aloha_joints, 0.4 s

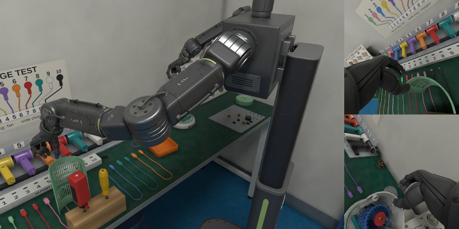R joints 95 61 -122 112 45 -43 68, 515 -253 1062, -3 0 -100, 99 12 -3, 28, tips 13 19 104, 20 59 105, 5 60 105, -8 34 55, -19 34 49. L joints 26 67 -31 76 64 -52 11, 524 520 1037, -9 -2 -100, -98 -17 10, 28, tips 13 -20 104, 20 -60 105, 5 -61 105, -8 -34 55, -18 -33 50. Torso joints 917. Base. Camera -168 928 1582, 44 -76 -48, -86 -52 2
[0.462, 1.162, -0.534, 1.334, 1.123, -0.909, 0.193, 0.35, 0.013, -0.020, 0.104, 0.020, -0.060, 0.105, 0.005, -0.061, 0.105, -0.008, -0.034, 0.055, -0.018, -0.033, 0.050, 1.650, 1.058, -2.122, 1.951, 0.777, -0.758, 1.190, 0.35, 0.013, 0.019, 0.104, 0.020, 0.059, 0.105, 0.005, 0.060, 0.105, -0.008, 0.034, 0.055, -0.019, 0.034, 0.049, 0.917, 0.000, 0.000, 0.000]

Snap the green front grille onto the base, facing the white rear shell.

[0.447, 1.098, -0.552, 1.253, 1.093, -0.846, 0.169, 0.37, 0.012, -0.018, 0.105, 0.020, -0.060, 0.105, 0.005, -0.060, 0.105, -0.008, -0.034, 0.056, -0.018, -0.033, 0.051, 1.650, 1.058, -2.122, 1.951, 0.777, -0.758, 1.190, 0.35, 0.013, 0.019, 0.105, 0.020, 0.059, 0.105, 0.005, 0.060, 0.105, -0.008, 0.034, 0.055, -0.018, 0.034, 0.049, 0.917, 0.000, 0.000, 0.000]
